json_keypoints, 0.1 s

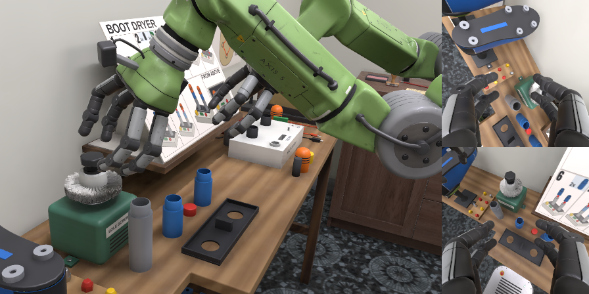R 475 114 257, 56 29 -78, 45 -89 -1, 69, tips 18 -43 147, 18 42 147, -18 43 146, -18 -43 147. L 561 345 262, 49 22 -85, 78 -54 31, 58, tips 18 37 147, 18 -37 147, -18 -37 146, -18 37 146. Base. Camera 239 798 492, 30 -88 -38, -93 -35 7
{"right": {"points": [408.1, 79.6, 350.4, 455.4, 153.9, 257.5, 495.5, 74.0, 256.9], "thumb": [18.4, -42.9, 146.6], "index": [18.4, 42.5, 146.6], "middle": [-18.4, 42.5, 146.4], "ring": [-18.4, -43.0, 146.7]}, "left": {"points": [502.8, 318.8, 363.7, 591.9, 324.2, 274.3, 530.3, 366.3, 250.0], "thumb": [18.3, 37.2, 146.6], "index": [18.4, -37.3, 146.7], "middle": [-18.4, -37.2, 146.3], "ring": [-18.4, 37.0, 146.4]}, "base": [0.0, 0.0, 0.000]}

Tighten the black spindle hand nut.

{"right": {"points": [408.1, 79.5, 350.4, 455.4, 154.1, 257.5, 495.7, 73.6, 257.0], "thumb": [18.4, -42.3, 146.6], "middle": [-18.4, 42.4, 146.5], "ring": [-18.4, -42.6, 146.7]}, "left": {"points": [485.2, 329.2, 364.1, 579.5, 338.3, 280.5, 518.1, 379.4, 252.9], "thumb": [18.3, 36.7, 146.7], "index": [18.4, -38.0, 146.8], "ring": [-18.4, 37.6, 146.4]}, "base": [0.0, 0.1, 0.000]}
